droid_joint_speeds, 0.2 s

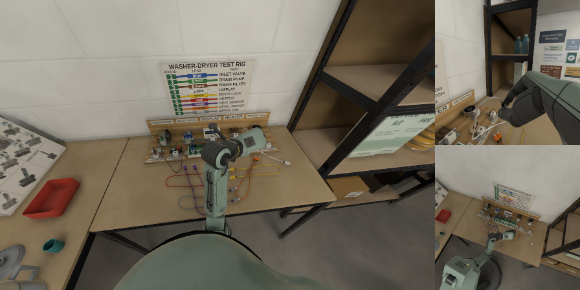R joints 19 19 143 -43 -97 53, 510 -298 1078, 59 -37 -72, -14 -92 36, 1, tips 25 42 149, 24 70 151, 8 54 76, -13 52 67. Torso joints 535. Base. Head -17 46. Camera 107 -24 1516, 67 -20 -72, -29 -96 0

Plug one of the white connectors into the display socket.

[-0.48, -0.39, 0.01, 0.04, 0.06, 1.03, 1.00, -0.007, 0.000, 0.000, 0.000, 0.000, 0.000, 0.000, 0.000, 0.000, 0.000, 0.000, 0.000, 0.000, 0.000, 0.000, 0.00, 0.00, 0.00]
